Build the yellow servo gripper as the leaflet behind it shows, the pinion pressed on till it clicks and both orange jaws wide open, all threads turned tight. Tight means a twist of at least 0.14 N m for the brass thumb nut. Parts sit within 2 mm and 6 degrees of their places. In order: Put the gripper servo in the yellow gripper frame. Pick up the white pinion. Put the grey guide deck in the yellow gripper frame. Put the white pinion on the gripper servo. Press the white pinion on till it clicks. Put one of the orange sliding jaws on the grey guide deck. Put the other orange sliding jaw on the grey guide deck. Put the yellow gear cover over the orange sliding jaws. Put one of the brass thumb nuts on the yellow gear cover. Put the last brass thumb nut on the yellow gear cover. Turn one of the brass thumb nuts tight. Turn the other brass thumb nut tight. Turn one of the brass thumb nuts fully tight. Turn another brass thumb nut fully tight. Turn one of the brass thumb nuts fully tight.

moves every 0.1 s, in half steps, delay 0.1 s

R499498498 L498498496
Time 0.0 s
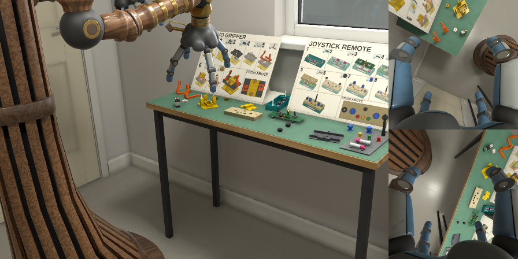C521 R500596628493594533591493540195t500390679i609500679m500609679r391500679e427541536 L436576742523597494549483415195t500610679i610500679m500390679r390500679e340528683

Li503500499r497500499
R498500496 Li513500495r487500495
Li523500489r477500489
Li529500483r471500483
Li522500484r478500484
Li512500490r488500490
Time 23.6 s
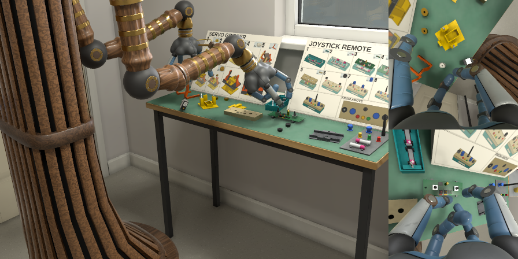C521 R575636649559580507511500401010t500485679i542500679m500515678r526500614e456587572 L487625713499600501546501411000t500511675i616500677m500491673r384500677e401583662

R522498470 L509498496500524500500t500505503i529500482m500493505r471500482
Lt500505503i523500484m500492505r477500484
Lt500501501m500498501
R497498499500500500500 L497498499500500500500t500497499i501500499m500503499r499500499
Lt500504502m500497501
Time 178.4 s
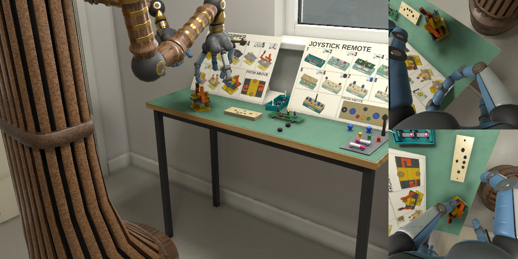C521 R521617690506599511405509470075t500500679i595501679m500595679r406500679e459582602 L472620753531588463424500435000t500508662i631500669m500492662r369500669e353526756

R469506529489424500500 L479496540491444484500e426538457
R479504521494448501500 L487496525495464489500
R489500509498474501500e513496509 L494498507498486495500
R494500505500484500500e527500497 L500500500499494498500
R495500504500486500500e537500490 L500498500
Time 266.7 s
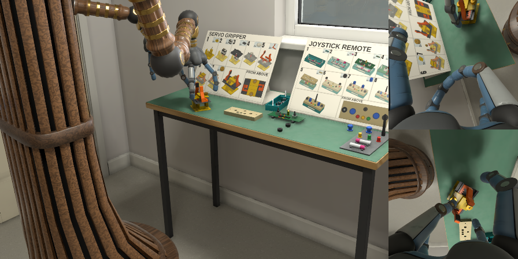C521 R491634703500600500600500509075t500500678i595501679m500595679r406500679e475580601 L468620764557579477463500407000t500508662i631500669m500492662r369500669e334535745

R498498496501404502500
R499498498500402500500
R501498497500404500500
R501498497500404500500e529492502 Lt500499499
R499500498500402500500
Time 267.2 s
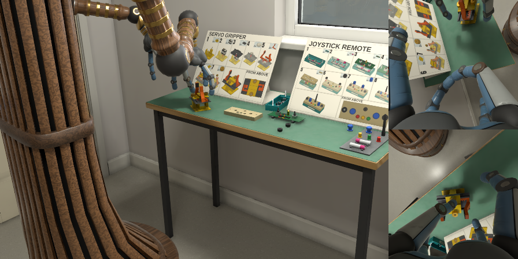C521 R491634703500600500550500586075t500500678i595501679m500595679r406500679e479579600 L468619764557579477463500407000t500508662i631500669m500492662r369500669e334535745

R501500497500404500500
R498498496501404502500
R498502496500418500500
R501514497500458500500
R501520497500506500500
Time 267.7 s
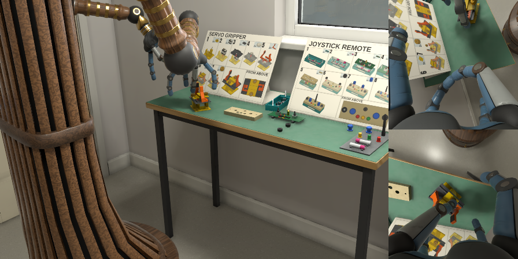C521 R491634703500600500463500593075t500500678i595501679m500595679r406500679e486577599 L468619764557579477463500407000t500508662i631500669m500492662r369500669e334535745

R499514498500554500500
R500514500500588500500
R500512500500600500500e482504504
R500512500500600500500e484504503
R500512500500600500500e479506503
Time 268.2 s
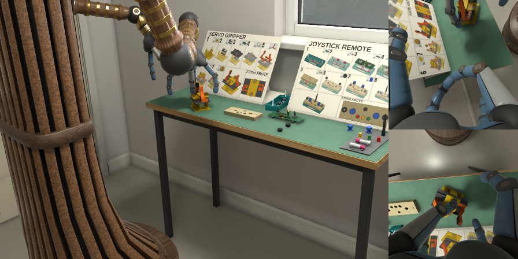C521 R491636703500600500514500599072t500502677i595501679m500595679r406500679e482578600 L468619764557579477463500407000t500508662i631500669m500492662r369500669e334535745

R499512498502600499500e479506503
R499514498502600499500
R501512497500600500500
R501512497500600500500
R501512497500600500500
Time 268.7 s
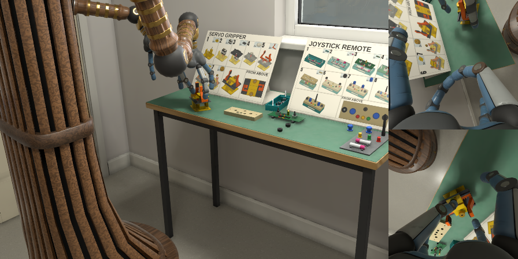C521 R491636703500600500589500546072t500503677i595501679m500595679r406500679e477579601 L468619764557579477463500407000t500508662i631500669m500492662r369500669e334535745

R501512497500600500500
R501512497502600499500
R503512497502600499500
R502512495500598500500
R502510495497596499500
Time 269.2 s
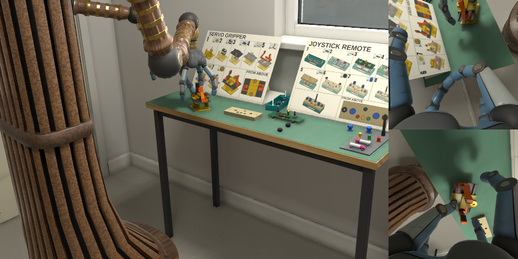C521 R491636703499600501589501454071t500504676i595501679m500595679r406500679e473580601 L468619764557579477463500407000t500508662i631500669m500492662r369500669e334535745

R502510495497596499500
R501510493500596500500
R501504493500572500500e497500499
R499490492500534500500
R499486494
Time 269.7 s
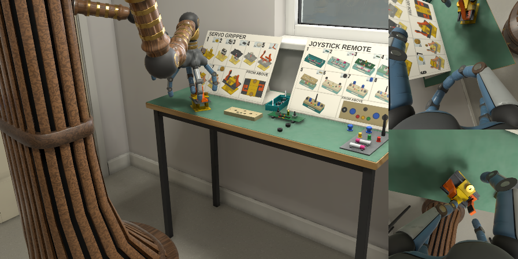C521 R491636704499600500525500403072t500503677i595501679m500595679r406500679e470580602 L468620764557579477463500407000t500508662i631500669m500492662r369500669e334535745

R498490496
hold
hold
hold
R501498497
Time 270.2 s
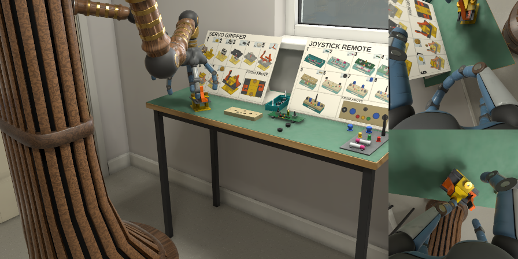C521 R491634703500600500521500402075t500500678i595501679m500595679r406500679e470581602 L468619764557579477463500407000t500508662i631500669m500492662r369500669e334535745

hold
R503498497
hold
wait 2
R499500498500458500500
R499502498499416498500
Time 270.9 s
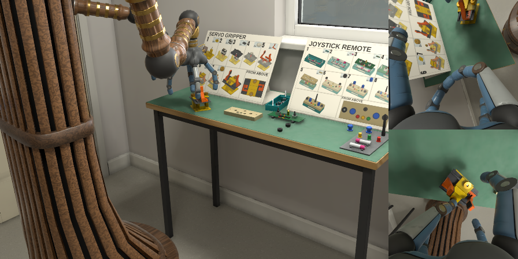C521 R491634703500600500526500403075t500500678i595501679m500595679r406500679e470581602 L468619764557579477463500407000t500508662i631500669m500492662r369500669e334535745

R501502497500406500500
R499500498500408500500
R499498498500406500500
R501498497500404500500
R501498497501404502500e522494501
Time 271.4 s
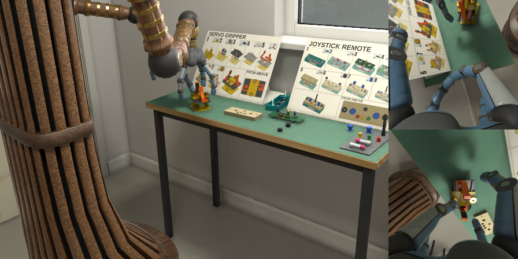C521 R491634703500600500593500462075t500500678i595501679m500595679r406500679e473580601 L468620764557579477463500407000t500508662i631500669m500492662r369500669e334535745

R501498497501404502500
R501498497500402500500
R498500496500402500500
R499498498500404500500
R499498498500404500500
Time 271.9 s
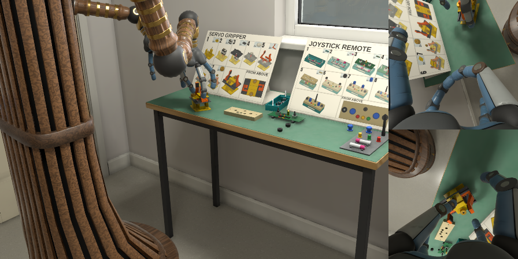C521 R491634703500600500584500554075t500500678i595501679m500595679r406500679e477579600 L468620764557579477463500407000t500508662i631500669m500492662r369500669e334535745

R501498497500404500500e527494501 Lt500499499
R501498497500404500500
R501498497500402500500
R498498496500402500500
R498498496498400501500
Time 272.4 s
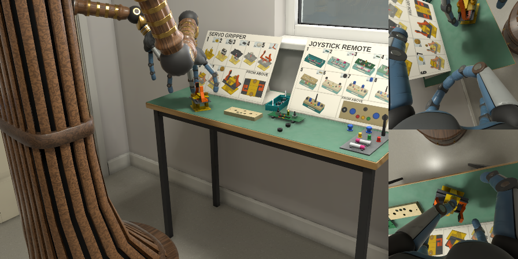C521 R491634703500600500505500600075t500500678i595501679m500595679r406500679e482578600 L468620764557579477463500407000t500508662i631500669m500492662r369500669e334535745

R501506497498418501500e530488504
R501518497501460502500
R501520497501512502500
R499516498500560500500
R497514499500590500500
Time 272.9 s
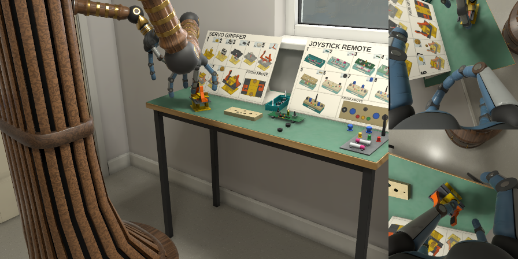C521 R492636703500600500471500596072t500503677i595500679m500595679r406500679e486577599 L468619764557579477463500407000t500508662i631500669m500492662r369500669e334535745

R498514501500600500500
R497512499500600500500
R499512498500600500500
R499512498500600500500e486504502
R498512496502600499500e487504501
